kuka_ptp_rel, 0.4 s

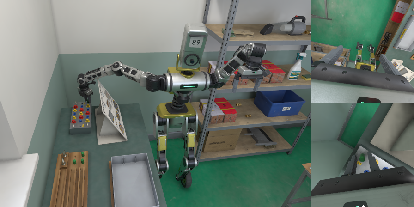R joints 87 141 -124 47 109 -73 128, -264 -658 79, -12 12 -98, 71 70 0, 32. L joints 152 13 -134 55 -30 110 -152, 437 160 546, 0 0 -100, 0 -100 0, 110. Torso joints 434. Base. Camera 1326 -537 1109, -80 21 -56, 21 97 7

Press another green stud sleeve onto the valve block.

R: PTP_REL {A1 -7.33, A2 1.82, A3 5.61, A4 6.04, A5 0.94, A6 -2.47, A7 -0.08}
L: PTP_REL {A1 -0.07, A2 -0.06, A3 0.00, A4 -0.11, A5 0.00, A6 0.02, A7 -0.02}
